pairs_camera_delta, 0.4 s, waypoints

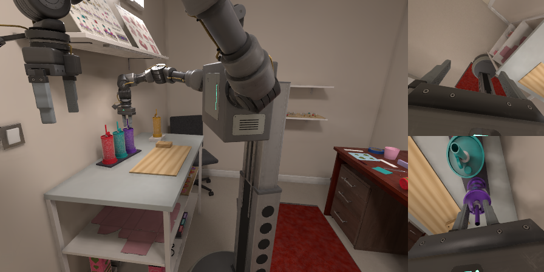R -510 -72 1367, -2 96 28, -95 -11 30, 32. L -301 -52 434, -2 96 28, -22 -28 93, 110. Base. Camera 1380, 2 -96 -28

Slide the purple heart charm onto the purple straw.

R: position x=+3 y=-5 z=-65 rotation rx=+0.1 ry=+0.0 rz=-0.3 | L: position x=+1 y=+0 z=+0 rotation rx=+0.0 ry=+0.0 rz=+0.1 | base forward=+0 left=+0 turn_left=+0.0
